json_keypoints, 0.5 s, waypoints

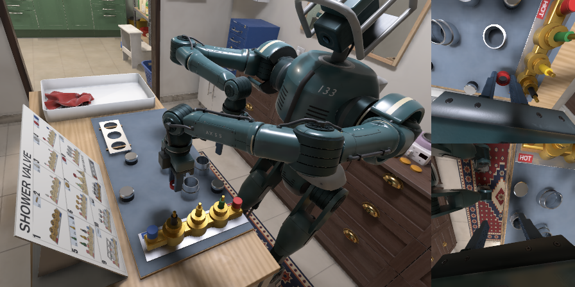R 285 -104 141, 0 0 -100, 97 25 0, 64. L 498 -43 120, 0 0 -100, 6 100 0, 27. Base. Camera 738 408 649, -50 -63 -59, -83 54 13
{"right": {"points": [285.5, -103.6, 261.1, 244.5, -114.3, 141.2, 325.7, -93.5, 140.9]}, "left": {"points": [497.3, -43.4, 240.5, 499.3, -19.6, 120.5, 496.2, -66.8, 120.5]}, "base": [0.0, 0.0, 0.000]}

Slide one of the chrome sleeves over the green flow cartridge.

{"right": {"points": [326.8, -139.0, 235.1, 303.8, -174.9, 115.4, 348.5, -104.0, 114.9]}, "left": {"points": [474.5, 43.6, 269.7, 475.9, 64.5, 149.8, 473.2, 23.3, 149.6]}}
